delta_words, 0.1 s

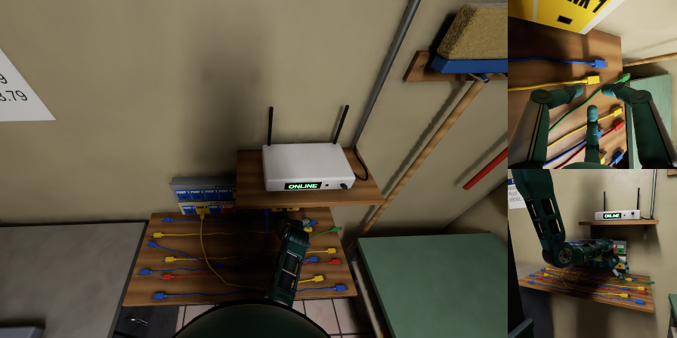R 194 793 408, 56 73 38, 79 -34 -51, 35, tips 0 -26 152, 22 13 153, -22 13 153. Base. Camera 1733, 0 73 68, 100 0 0

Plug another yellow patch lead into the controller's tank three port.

R right 7 down 3 away 7 cw 1 close 1i500500500m501500500 B500500500
